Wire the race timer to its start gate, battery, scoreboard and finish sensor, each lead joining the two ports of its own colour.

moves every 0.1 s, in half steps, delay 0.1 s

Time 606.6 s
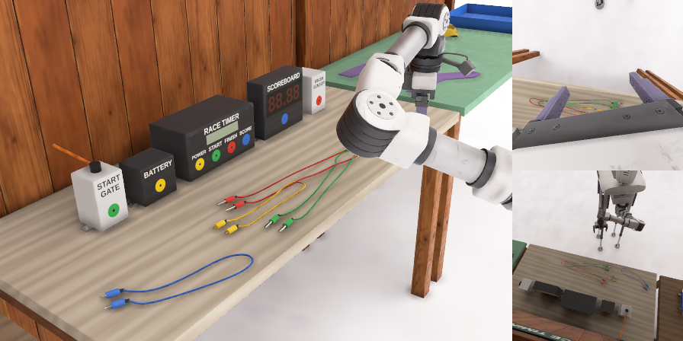C526 R586627556500600500474500403110e545592480

hold
B500499500
B501496500
B502492500
B504487500
B505483500
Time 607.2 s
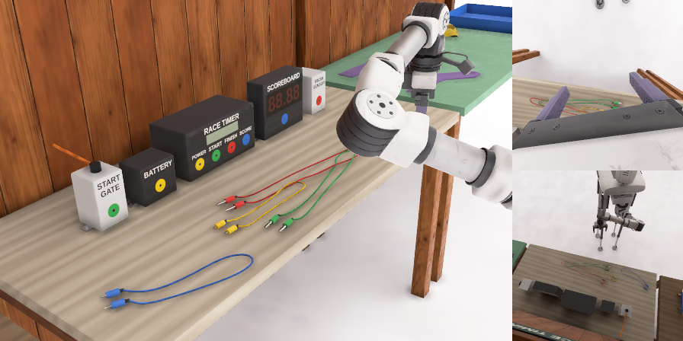C526 R586627558500600500474500403110e545592483

B506479500
B506475501
B507471501
B508468501
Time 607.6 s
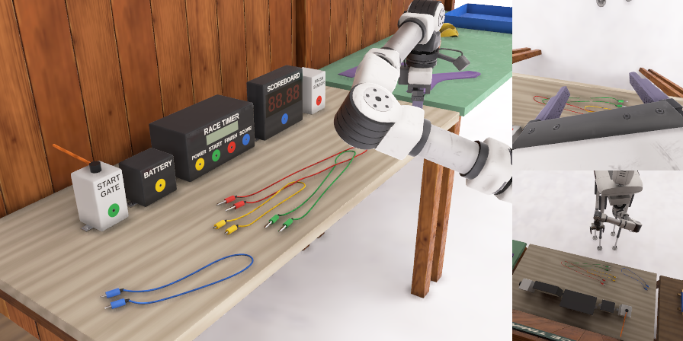C526 R586627567500600500474500403110e545592492

B509465500
B510462500
B511459500
B511457501
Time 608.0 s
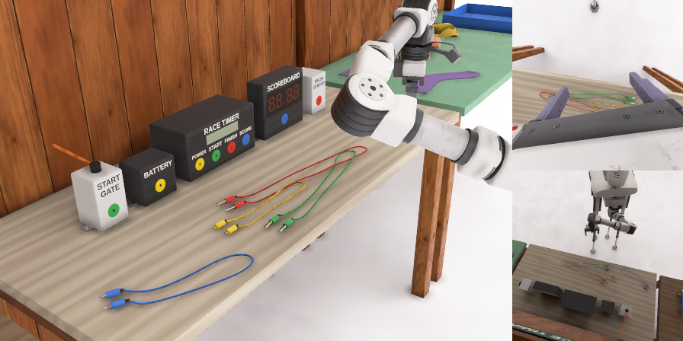C526 R586627582500600500474500403110e545592508

B512456501
B512455501
B512454501
B512453501
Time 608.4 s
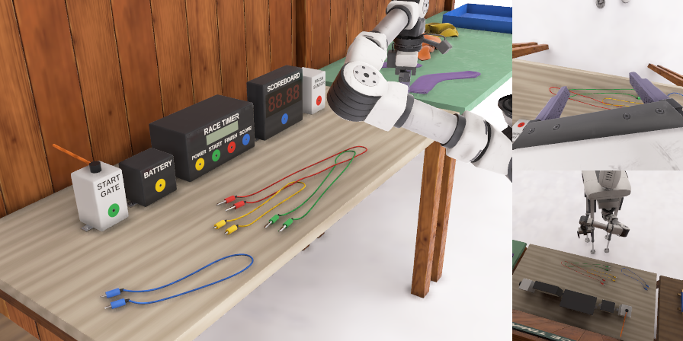C526 R586627601500600500474500403110e545592527

B512453500
B513453500
B512454501
B512455501
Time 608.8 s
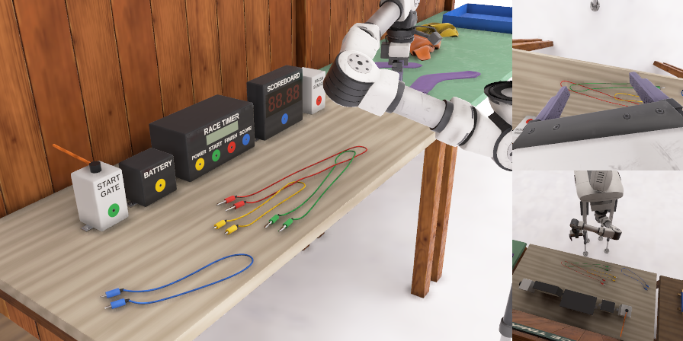C526 R586627620500600500474500403110e545592546

B511456501
B511458500
B510461501
B510463500
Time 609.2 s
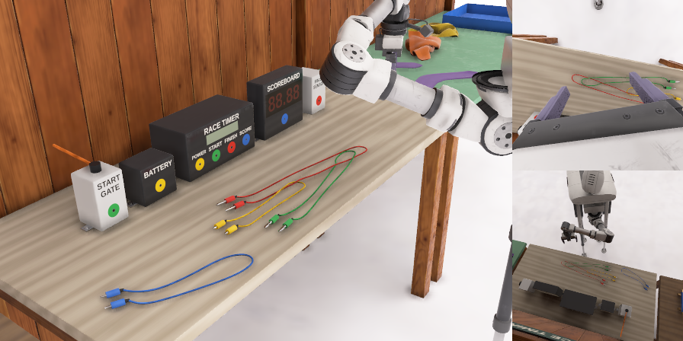C526 R585627639500600499475499403110e545592564

B509466501
B508469500
B507473500
B506477500
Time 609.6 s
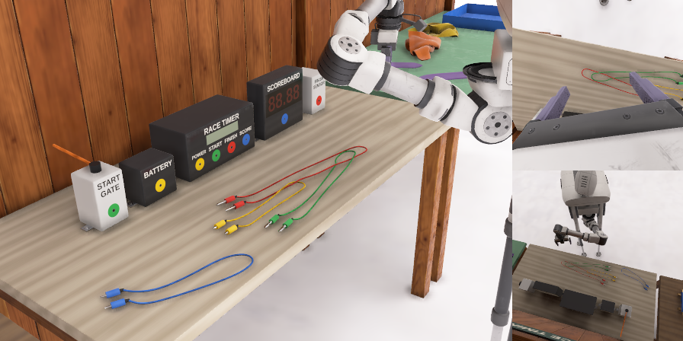C526 R585628653500600499475499403110e545592577

B505481501
B504484501
B503488500
B502493500
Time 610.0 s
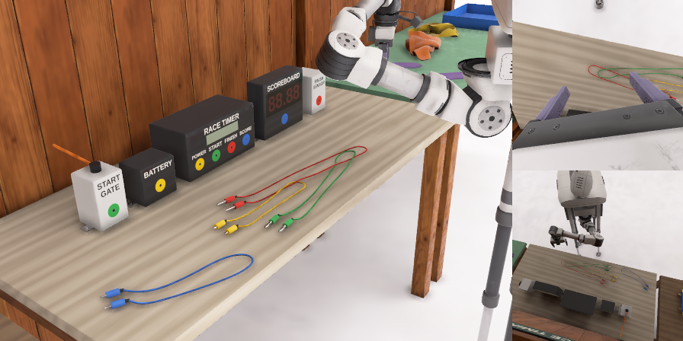C526 R585627660500600499475499403110e545592584

hold
hold
hold
hold
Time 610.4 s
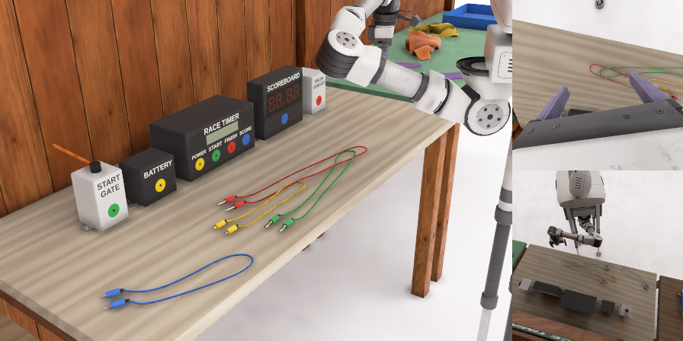C526 R585627661500600500475500403110e544592585

R498502500500498500460
R489506494500486498460
R476512489501470494460
R461518482500452490500
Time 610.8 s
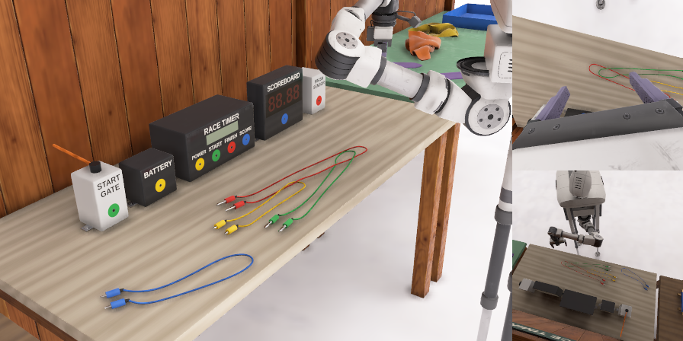C526 R583629660501600500485500401098e544593582

R448524477500438488460
R435530470501422486460
R426536464503410484462
R420538461508406483500
